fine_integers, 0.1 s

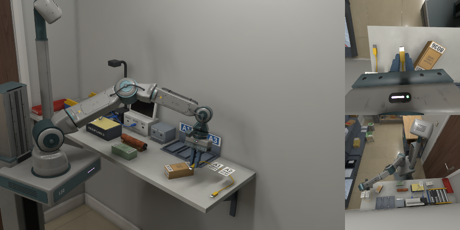R 620 271 101, -2 -26 -96, -99 16 -2, 13. Base. Camera 1111 -1074 913, -38 84 -38, 90 43 5
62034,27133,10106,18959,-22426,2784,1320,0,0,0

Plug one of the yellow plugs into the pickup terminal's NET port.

62219,27809,13311,20982,-22085,2501,0,3,0,-4
